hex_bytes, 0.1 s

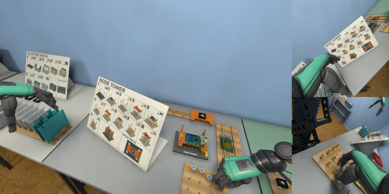R 287 552 213, -6 100 1, -100 -6 5, 24, tips 15 28 125, 24 66 126, 7 66 126, -10 40 66, -21 39 59. L -339 298 307, 0 100 0, -55 0 -84, 96, tips 15 12 123, 21 -106 124, 4 -106 125, -13 -107 122, -28 -104 102. Base. Head 5 34. Camera 611, 0 59 80, 100 0 0

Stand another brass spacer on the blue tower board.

7F57F38327E38017FDC12800800800800800800800800800800800800800800800800800800800800800000800800800800800800800800800800800800800800800800800800800800
